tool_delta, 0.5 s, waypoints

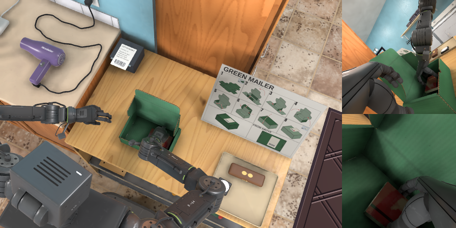R -34 1428 424, 0 100 -1, 41 0 91, 64, tips 12 1 106, 20 77 106, 5 78 105, -9 36 47, -18 35 43. L -245 1296 456, 57 82 6, -82 57 -8, 46, tips 12 -10 105, 20 -68 105, 6 -69 106, -8 -34 55, -18 -33 50. Base. Camera 2230, 2 94 35, 100 -2 0

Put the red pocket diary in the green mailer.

R499498508500501500485t502541495i498477498m500481497r501499500l500500500 L500500500500500500499t500500499i500500501m500499500r500500499l500500500 B500500500
